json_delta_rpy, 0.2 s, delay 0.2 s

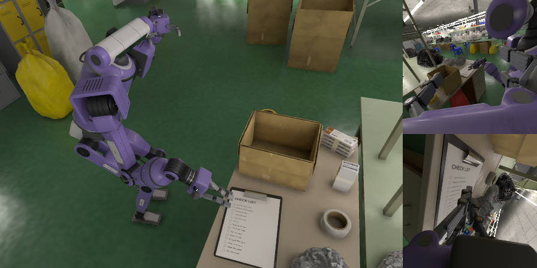R 623 -395 92, 85 -10 -51, 52 4 85, 4. L 273 210 490, 41 -91 -7, -91 -41 3, 128. Camera 673 -983 1017, -16 70 -69, 99 15 -7

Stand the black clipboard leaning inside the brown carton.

{"right": {"position": {"x": 18.9, "y": -1.9, "z": -21.1}, "rotation": {"roll": 1.0, "pitch": 0.9, "yaw": -1.1}, "grip": 0.05}}
